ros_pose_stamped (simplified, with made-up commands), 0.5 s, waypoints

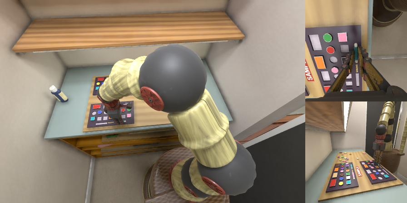R 428 266 41, 1 0 -100, -98 18 -1, 14. Camera 43 175 780, 52 -15 -84, -28 -96 0
pose: {position: {x: 0.4280, y: 0.2659, z: 0.0407}, orientation: {x: -0.639, y: 0.769, z: -0.002, w: 0.005}}
gripper: {position: 0.0138}

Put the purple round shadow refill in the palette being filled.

pose: {position: {x: 0.4339, y: 0.2605, z: 0.0626}, orientation: {x: -0.653, y: 0.758, z: -0.008, w: 0.003}}
gripper: {position: 0.0142}
